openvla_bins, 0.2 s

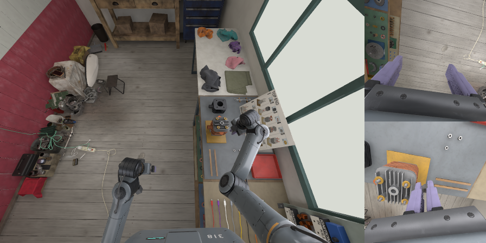R 332 66 792, 0 40 92, 35 86 -37, 12. L -203 266 669, 0 40 92, -100 2 -1, 94. Base. Head -2 66. Camera 1008, 0 -40 -92

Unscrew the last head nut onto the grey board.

150 162 126 127 158 199 0 128 128 128 128 128 128 255 128 128 128 128 128
